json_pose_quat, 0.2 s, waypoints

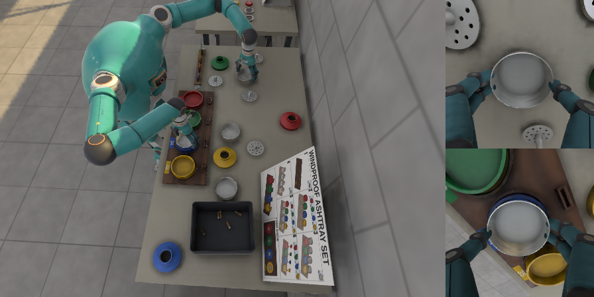R 363 -228 58, 0 1 -100, 97 -26 0, 83, tips 0 -53 146, 12 48 146, -12 47 146. L 513 261 33, 0 0 -100, -91 42 0, 83, tips 0 54 145, 12 -46 146, -12 -46 147. Base. Camera 701 -698 992, -16 45 -88, 95 31 -1
{"right": {"position": [0.363, -0.228, 0.058], "rotation": [0.002, -0.794, -0.608, -0.004], "gripper": 0.083, "thumb": [0.000, -0.053, 0.146], "index": [0.012, 0.048, 0.146], "middle": [-0.012, 0.047, 0.146]}, "left": {"position": [0.513, 0.261, 0.033], "rotation": [0.000, -0.536, 0.844, 0.001], "gripper": 0.083, "thumb": [0.000, 0.054, 0.145], "index": [0.012, -0.046, 0.146], "middle": [-0.012, -0.046, 0.147]}, "base": [0.000, 0.000, 0.000]}

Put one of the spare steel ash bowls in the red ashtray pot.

{"right": {"position": [0.364, -0.228, 0.058], "rotation": [0.000, -0.796, -0.605, -0.005], "gripper": 0.068, "thumb": [0.000, -0.050, 0.146], "index": [0.012, 0.046, 0.146], "middle": [-0.012, 0.045, 0.146]}, "left": {"position": [0.506, 0.248, 0.063], "rotation": [0.001, -0.538, 0.843, 0.003], "gripper": 0.069, "thumb": [0.000, 0.036, 0.145], "index": [0.012, -0.029, 0.145], "middle": [-0.012, -0.030, 0.145]}, "base": [-0.001, 0.000, 0.001]}
